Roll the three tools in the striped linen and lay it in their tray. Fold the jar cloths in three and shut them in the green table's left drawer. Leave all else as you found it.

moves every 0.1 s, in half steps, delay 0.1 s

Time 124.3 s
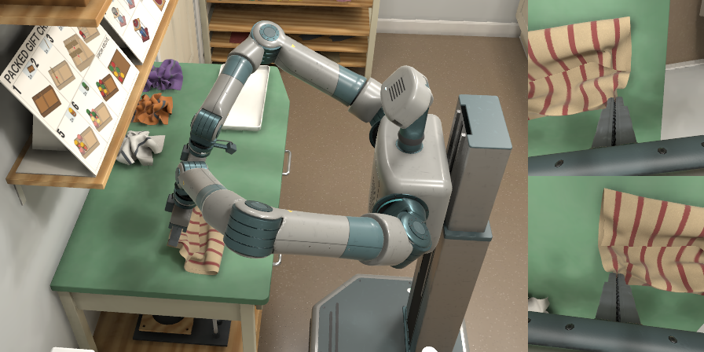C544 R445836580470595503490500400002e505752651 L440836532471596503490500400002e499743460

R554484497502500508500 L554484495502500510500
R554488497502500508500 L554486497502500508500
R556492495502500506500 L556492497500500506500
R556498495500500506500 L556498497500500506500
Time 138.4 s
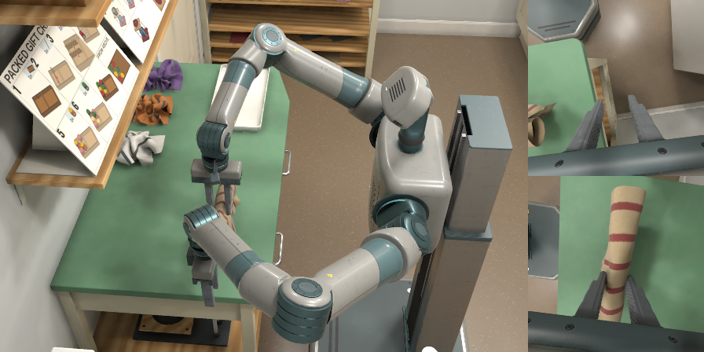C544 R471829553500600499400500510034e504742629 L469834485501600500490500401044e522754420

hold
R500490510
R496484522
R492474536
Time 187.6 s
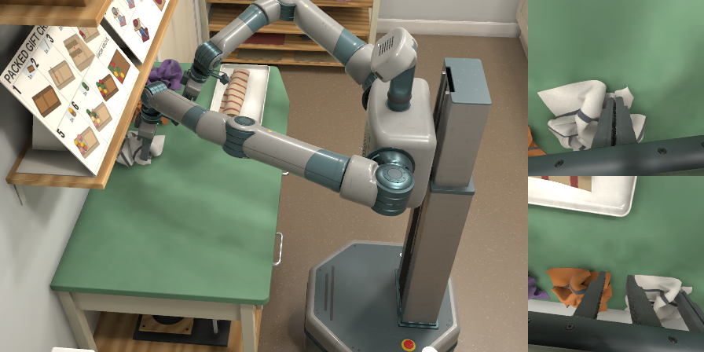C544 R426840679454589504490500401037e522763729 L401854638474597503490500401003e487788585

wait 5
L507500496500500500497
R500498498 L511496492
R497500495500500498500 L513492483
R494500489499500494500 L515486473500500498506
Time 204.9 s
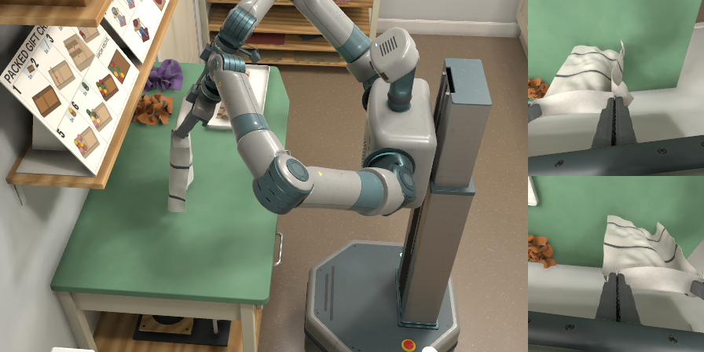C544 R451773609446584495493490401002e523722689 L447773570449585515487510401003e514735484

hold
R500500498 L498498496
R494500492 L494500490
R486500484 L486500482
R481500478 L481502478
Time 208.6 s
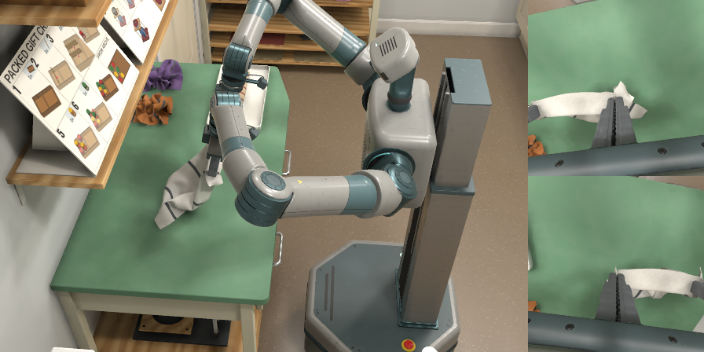C544 R469813616478597492491490401002e514739700 L465813576480597512490510401003e503747487

hold
hold
hold
hold
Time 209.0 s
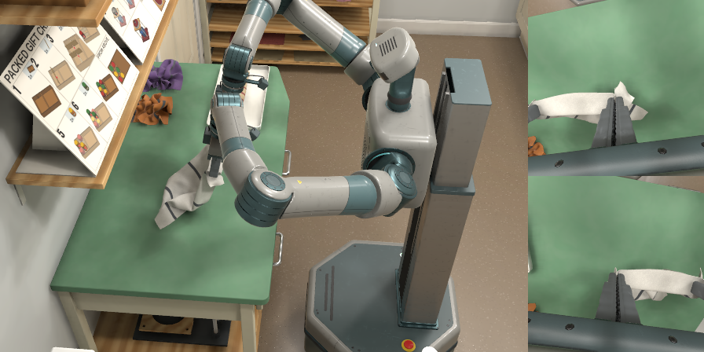C544 R470814616479597492491490401002e514740700 L466814576480597512490510401003e503748487

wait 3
R506502500 L506504498498502498500
R512508498500500498500 L512510498
R520518497498500496500 L520518497498500496500
R526524495 L526524495500500496500
R532532495498500494500e494510498 L532532493500500494500
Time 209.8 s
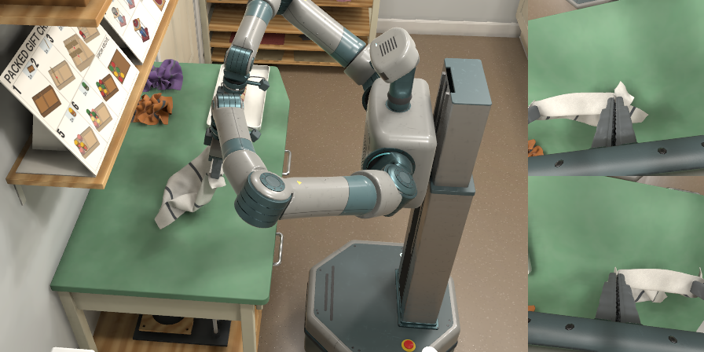C544 R471816615480598491491489401002e514740700 L467816575482598512489510401003e503748486

R538538493500500494500 L538538493500500494500
R542542491500498492500 L542540491498500494500
R544542489500498492500 L544542491498500492500
R544542489498500492500 L542542491498502492500
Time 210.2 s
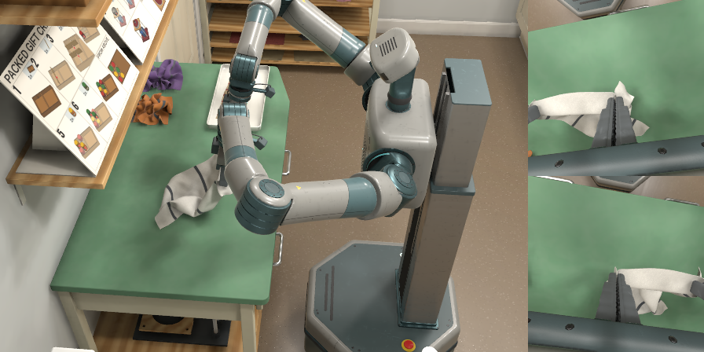C544 R477822614483598491491489401002e513742700 L473823574485598512490510401003e503751484

R542542489498500492500 L542542491498502492500
R544542491 L544540491498502492500e496516492
R544540491500498492500 L544540491500500492500e498514492
R546540491500500492500 L546538491500500492500
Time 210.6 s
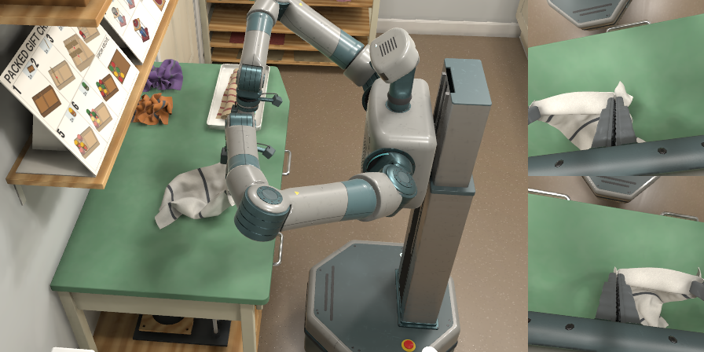C544 R485830612487599490491489401002e511745699 L481830572490599511489510401003e503755482

R546538489498500492500 L548538491500500492500
R546538489498500492500 L548538491498500492500
R548536489498500492500e488514490 L548536489498500492500
R548536491498500492500 L548536489498500492500
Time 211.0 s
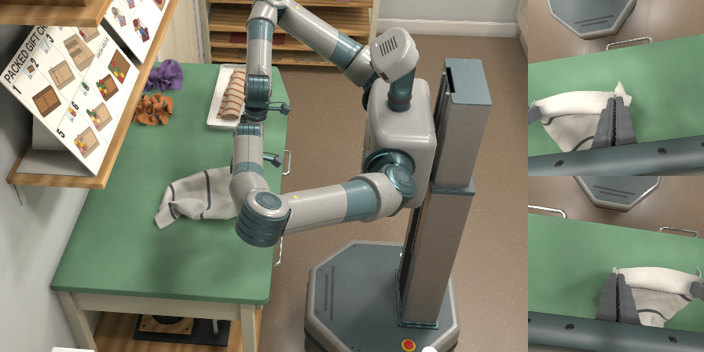C544 R493838610492599490490489401002e508748698 L489838570495599511490510401003e502757480

R548534491500498494500 L548534489500500492500
R544532491500498494500 L542532491500500494500
R536528493500500494500 L536526493500502494500
R528522495498500494500 L528520495
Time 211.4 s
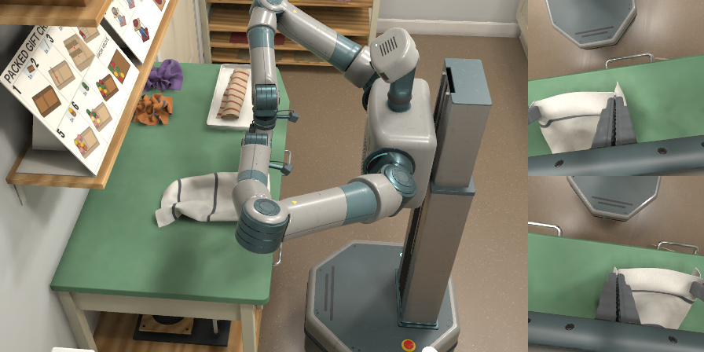C544 R501844608496599490491490401002e506750695 L497844568499599510490510401003e502761479

R520514497 L522514497
R512506498 L512508498498500498500
R508502500
hold
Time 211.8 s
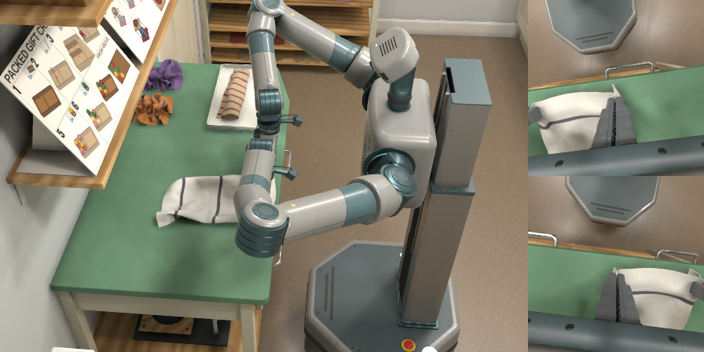C544 R505848607499599489490489401002e504752694 L501848567501599510490510401003e502763478

L502498502
hold
hold
E500509
E500528
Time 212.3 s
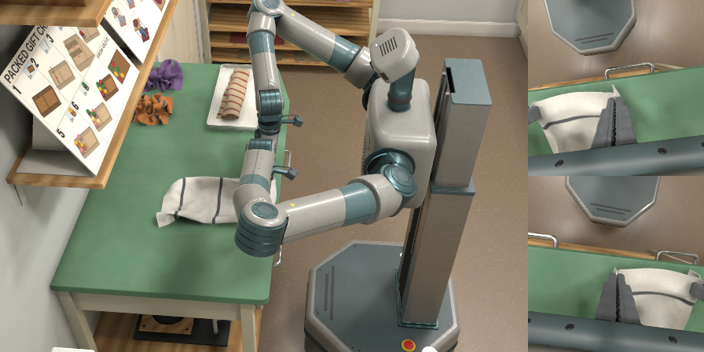C544 R505848607499599489490489401002e504752694 L501848567502600510490510401003e502763478

E500545
E500547
hold
hold
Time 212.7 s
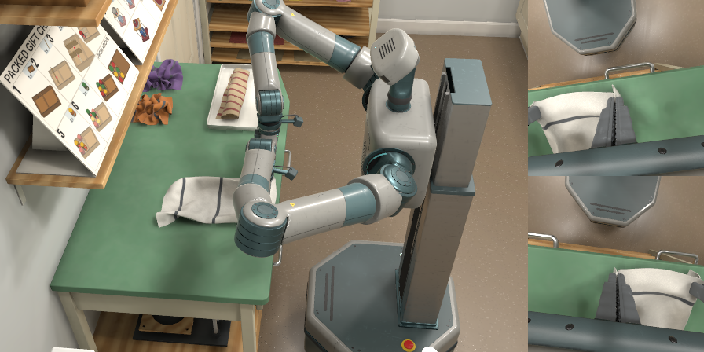C544 R505848607499599489490489401002e504752694 L501848567502600510490510401003e502763478

hold
hold
hold
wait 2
R500504502502500498500 L502506498
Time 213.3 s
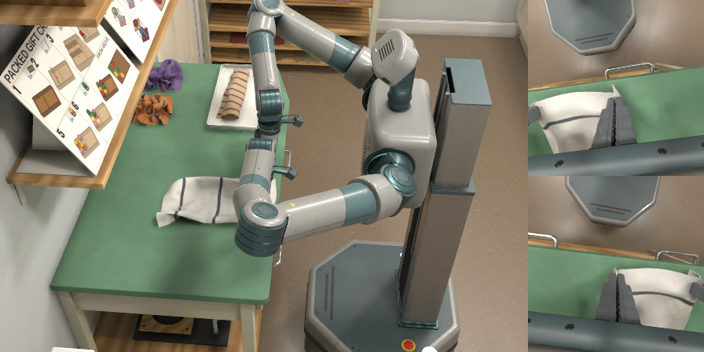C544 R505848607499599489490489401002e504752694 L501848567502600510490510401003e502763478

R500512504504500498500 L500512496496500502500
R500518504506500500500 L500518496
R500518504506500500500 L498516496494500502500
L500510496
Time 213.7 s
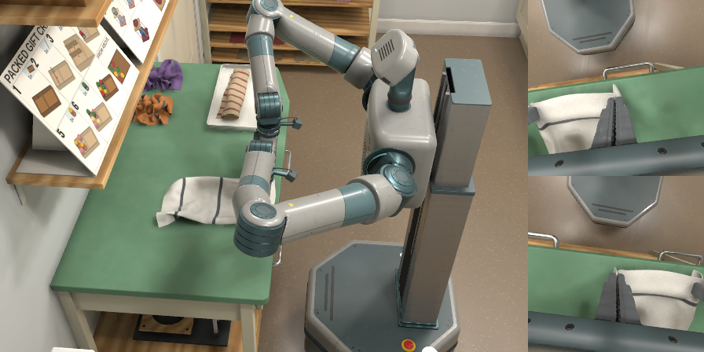C544 R505850607500600491490491401002e503753693 L501850567501600508490508401003e501764479

R502504506
L502500498498500500500
hold
hold
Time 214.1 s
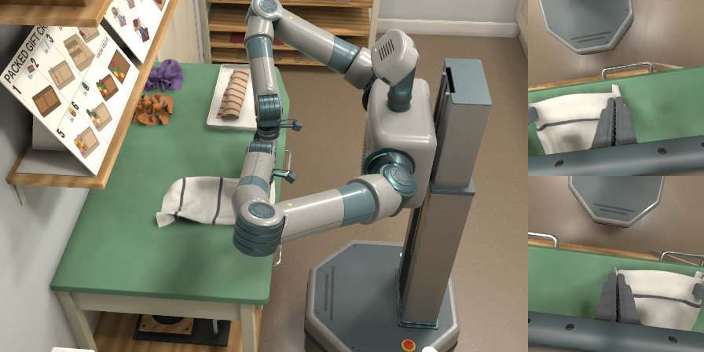C544 R504851607500600492490492401003e503754692 L500851567501600507490507401003e500764480

R502498500500500500500 L502498500500500500500
hold
R502498502
hold
R502498502 L502498502500500500500
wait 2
L502498500
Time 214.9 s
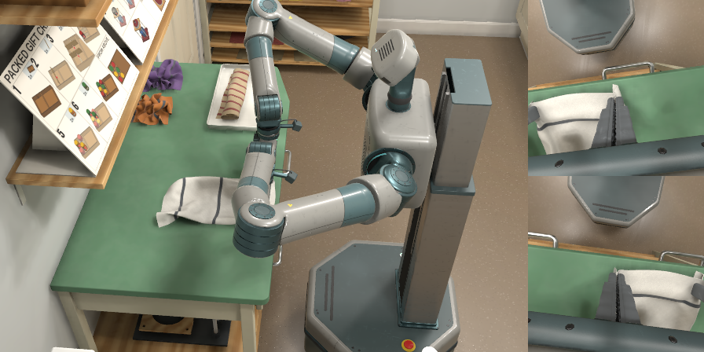C544 R504851607500600492490492401002e503754691 L500851567501600508490508401003e500765479

R502498502500500500538 L502498500500500500538
hold
hold
hold
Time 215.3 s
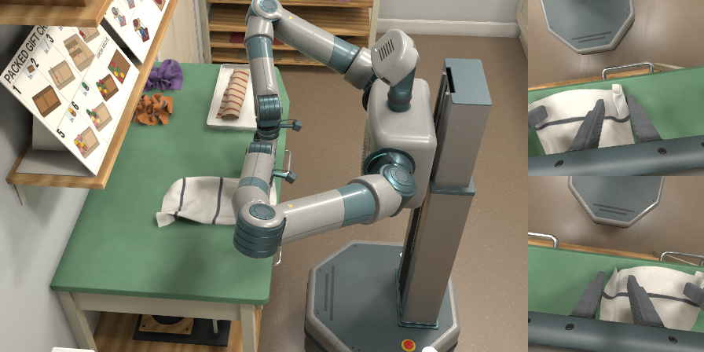C544 R505851607500600492490492401040e503754692 L500851567501600508490508401041e500765479

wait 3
R502494504502500500500 L502492500496500500500
R502484508506500500500 L502482496492500500500
R500470512508500500500 L498468494490500502500
R498458516510500500500 L494458490490500502500
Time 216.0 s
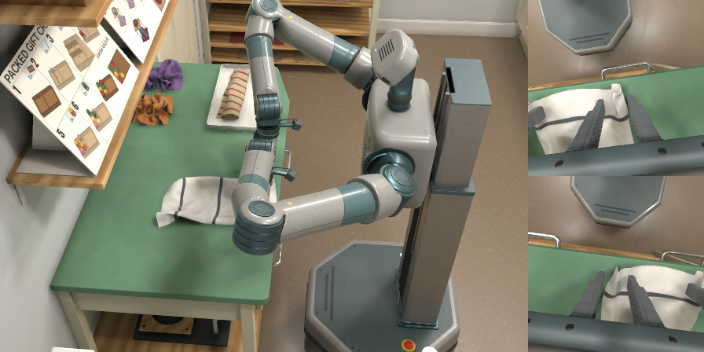C544 R504850608500600494490494401040e503753691 L500850566501600505490505401041e500763480

R485450522510500500500 L480450485490500502500
R467446531508500500500 L463448479
R449450537 L445450473496500500500
R441456541e517494534 L435456470
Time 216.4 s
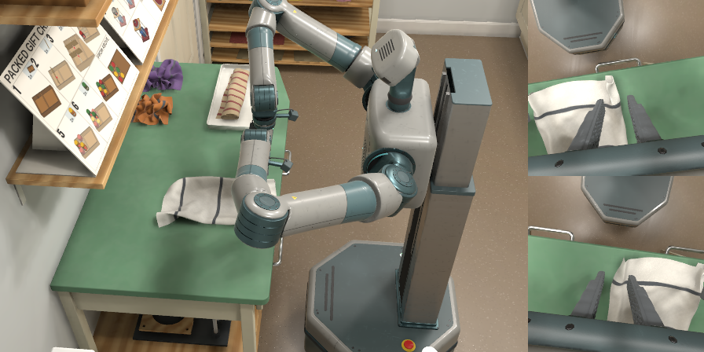C544 R500841612500600499490499400040e506748692 L495841563500600500490500400041e502758481

R437462538502500500500e515496530 L431460470
R435466538e511500526 L429464472498500502500
R431472536502500504500e507506524 L425470474498500504500
R425478534500500506500e504508516 L421478478498500506500
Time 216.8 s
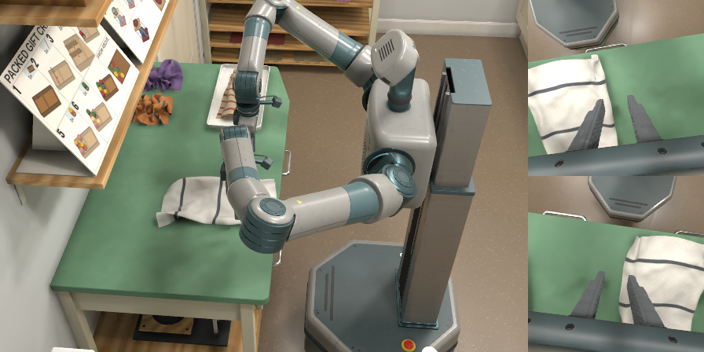C544 R489834619500600500490500400040e509747698 L482834558501600500490500400041e505758477

R421488530502500508500 L416488484500500510500
R417494526502500510500 L414494488500500512500e490504510
R417498522502500512500 L414498492502500512500e488504514
R415500522502500514500 L414500494500500514500
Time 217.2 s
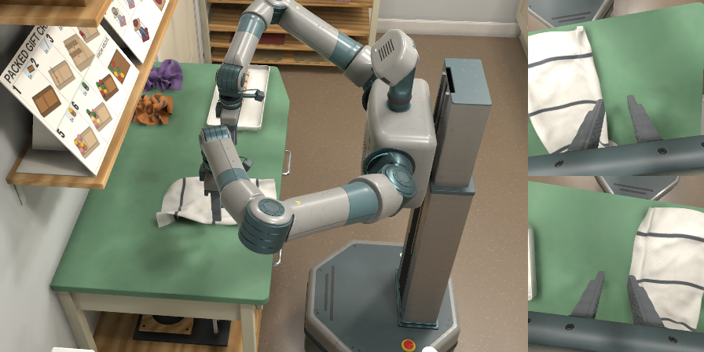C544 R474832624496600501490500400040e509749701 L467832555496600500490500400041e504759477

R421502520502500514500 L420502496500500512500
R432502516502500512500 L430502496500500512500
R448500513 L444500497502500510500
R460500509500500506500 L460498497
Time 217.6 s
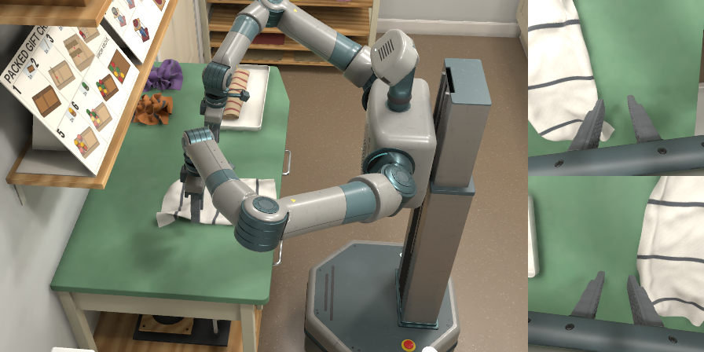C544 R460833627489599502490501400040e507751700 L453833554489599500490499400041e502760480

R476498507500500506500 L474498499500500506500
hold
hold
hold
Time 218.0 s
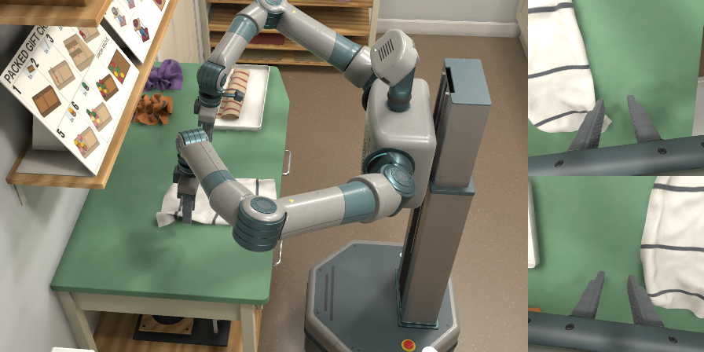C544 R455833628487599502490500400040e507753700 L448833554487599501490499400041e501761480

R504498500 L504498500
R514500496500500498500 L514498502500500498500
R526500493500500496500 L528500505500500496500
R542502487498500494500e500496496 L546502507500500494500
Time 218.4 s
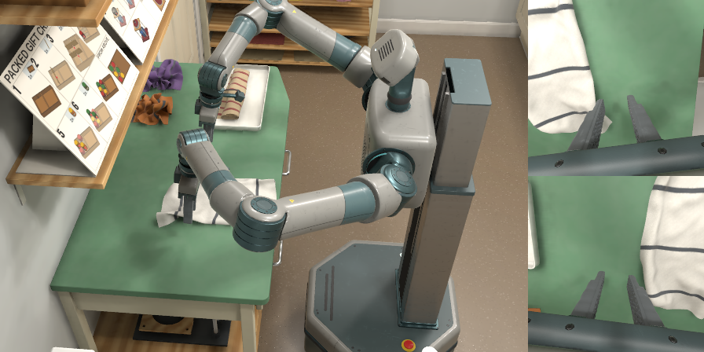C544 R456833628487599502490500400040e507753700 L449833554487599501490499401041e501761480

R556502483498500492500e502494496 L560504510500500492500
R575504478498500488500e500494496 L578504512498500488500e506492496
R589506474498500486500e498496494 L592506514498500486500e506490498
R595510470498500486500e498496492 L600508515498500486500
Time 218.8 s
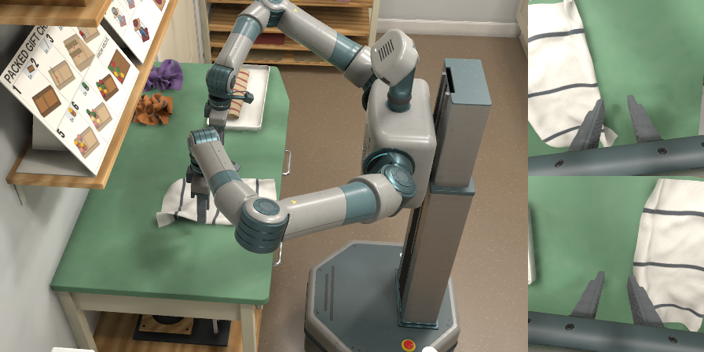C544 R467834624493600501490500400040e507751700 L460834555493600500490499401041e502761479

R597514470498500488500 L600512517500500488500
R595516468 L598514516500500490500
R591518468500500494500 L598518516
R591522468e493494478 L598520516
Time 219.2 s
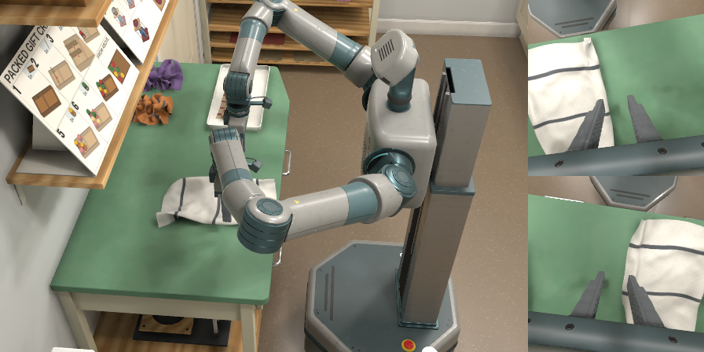C544 R484837619498600500490500400040e507750698 L478837558499600500490500400041e504759478

R587522468e493492474 L594522516
R579520472e493492472 L584520516
R567518476e493496476 L572518514500500498500
R552514481e493498480 L554512513
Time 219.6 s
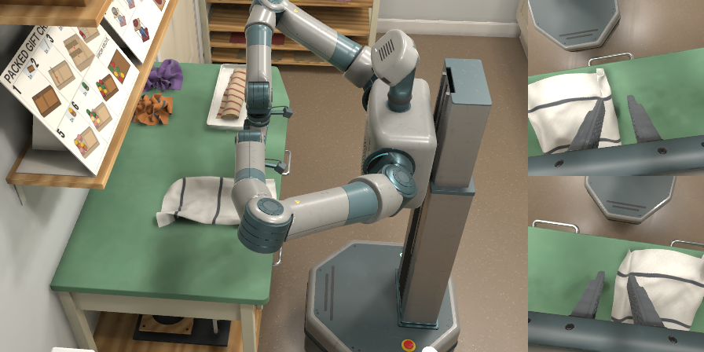C544 R499841613499600501490501400040e506748693 L494841560499600500490500400041e504759478

R540510487e494500486 L540508509
R524504493 L524504507
hold
hold
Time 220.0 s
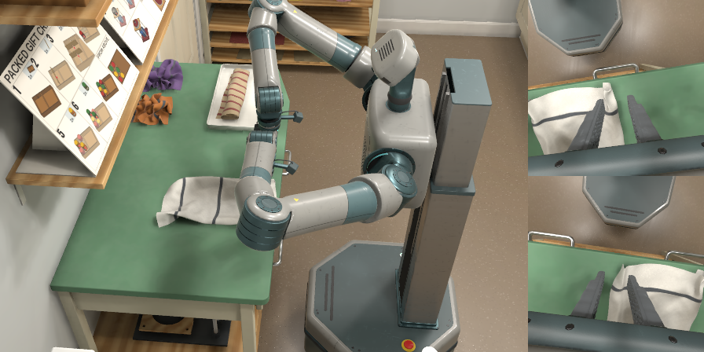C544 R505843610500600501490501400040e506747690 L500843562500600500490500400041e503758479

hold
R498500494498500500540 L500496496
R494500486498500500540 L500494492
R491500474500500500540 L498492484
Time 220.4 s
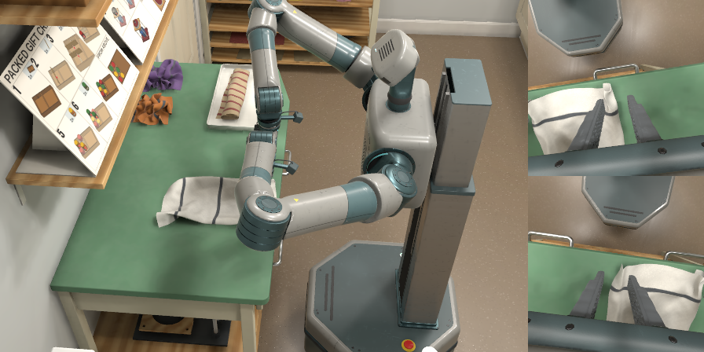C544 R505843610500600500490500400058e505747690 L500842561500600500490500400041e503759479

R487500466500500500512 L497490478
R481502456 L495486470
R477502447 L495484466e527500469
R475504441 L495482464
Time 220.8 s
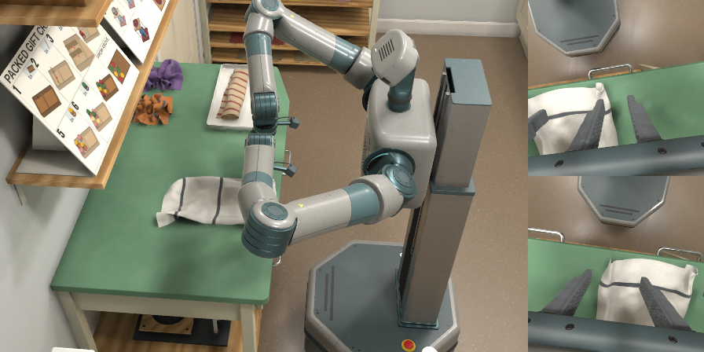C544 R502843603500600500490500400085e503748684 L499841557500600500490500400041e506759475

R477506441e483510442 L495482460
R479518447e483516446 L493482454
R481530458e483522454 L493480448
R485538470 L495482450
